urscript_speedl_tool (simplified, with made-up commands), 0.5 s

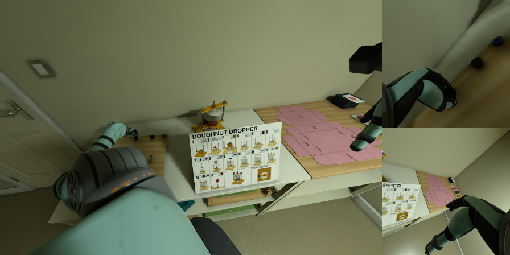R 301 173 159, 0 100 0, 79 0 61, 81, tips 13 -10 103, 18 89 104, 3 90 105. L -387 601 551, -1 100 0, 9 0 -100, 23, tips 13 -22 104, 18 -58 105, 3 -57 105. Base. Head 52 41. Camera 655, -3 69 73, 100 4 0

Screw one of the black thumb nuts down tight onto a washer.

right: speedl(in_tool([0.000, 0.000, 0.000, 0.00, 0.00, 0.00]), a=5)
right: rq_move(0)
right: set_thumb([0.000, 0.000, 0.000])
right: set_index([0.000, 0.000, 0.000])
right: set_middle([0.000, 0.000, 0.000])
left: speedl(in_tool([0.199, -0.007, -0.123, 0.00, 0.00, 0.03]), a=5)
left: rq_move(231)
left: set_thumb([0.000, 0.000, 0.000])
left: set_index([0.000, 0.000, 0.000])
left: set_middle([0.000, 0.000, 0.000])
set_base([0.000, 0.000, 0.000])
set_head([0.00, 0.00])
